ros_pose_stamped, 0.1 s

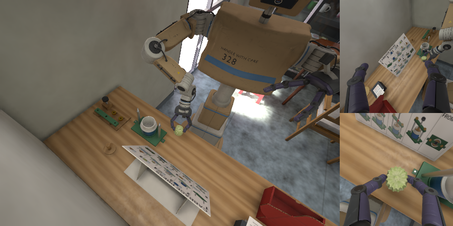R 380 -159 115, 48 14 -87, 30 -95 1, 41, tips 0 -30 146, 0 28 146. L 406 130 559, 54 -61 -58, -83 -49 -26, 126, tips 0 75 146, 0 -74 147. Base. Camera 852 -72 902, -56 -19 -81, -43 90 9
right_pose: {position: {x: 0.3798, y: -0.1586, z: 0.1154}, orientation: {x: -0.955, y: -0.148, z: -0.255, w: 0.034}}
right_gripper: {position: 0.0412}
right_thumb: {thumb_x: 0.0000, thumb_y: -0.0302, thumb_z: 0.1460}
right_index: {index_x: 0.0000, index_y: 0.0276, index_z: 0.1464}
left_pose: {position: {x: 0.4063, y: 0.1298, z: 0.5593}, orientation: {x: 0.740, y: -0.492, z: 0.442, w: 0.120}}
left_gripper: {position: 0.1261}
left_thumb: {thumb_x: 0.0000, thumb_y: 0.0746, thumb_z: 0.1460}
left_index: {index_x: 0.0000, index_y: -0.0741, index_z: 0.1465}
base: {forward: 0.0000, left: 0.0000, turn_left: 0.000}

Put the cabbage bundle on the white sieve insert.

right_pose: {position: {x: 0.3702, y: -0.2124, z: 0.1349}, orientation: {x: -0.960, y: -0.113, z: -0.257, w: 0.022}}
right_gripper: {position: 0.0263}
right_thumb: {thumb_x: 0.0000, thumb_y: -0.0266, thumb_z: 0.1453}
right_index: {index_x: 0.0000, index_y: 0.0223, index_z: 0.1449}
left_pose: {position: {x: 0.4064, y: 0.1295, z: 0.5593}, orientation: {x: 0.741, y: -0.492, z: 0.442, w: 0.119}}
base: {forward: -0.0001, left: 0.0001, turn_left: 0.000}
